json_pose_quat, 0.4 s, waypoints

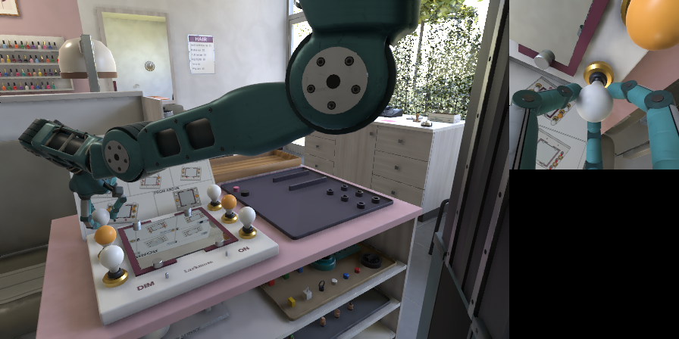R 664 -159 92, 19 -17 -97, 66 75 0, 38, tips 0 -26 152, 23 14 152, -24 14 152. Base. Camera 64 347 427, 32 -90 -30, -95 -32 -2
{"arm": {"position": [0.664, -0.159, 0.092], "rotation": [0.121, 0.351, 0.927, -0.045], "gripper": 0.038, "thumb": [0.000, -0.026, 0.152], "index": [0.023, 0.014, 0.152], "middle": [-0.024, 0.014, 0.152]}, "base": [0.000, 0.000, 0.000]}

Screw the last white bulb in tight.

{"arm": {"position": [0.664, -0.158, 0.092], "rotation": [0.123, 0.309, 0.942, -0.040], "gripper": 0.043, "thumb": [0.000, -0.029, 0.152], "index": [0.026, 0.015, 0.151], "middle": [-0.026, 0.015, 0.152]}}
